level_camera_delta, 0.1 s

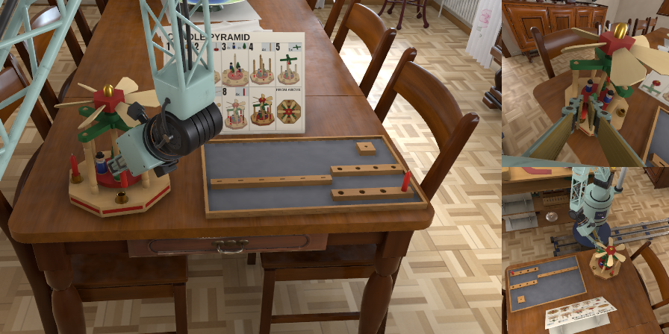R -265 648 929, -53 65 55, 71 -1 70, 11. Base. Camera 1544, 2 57 82, 100 -4 0

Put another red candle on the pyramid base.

R490517505500499501489 B500500500
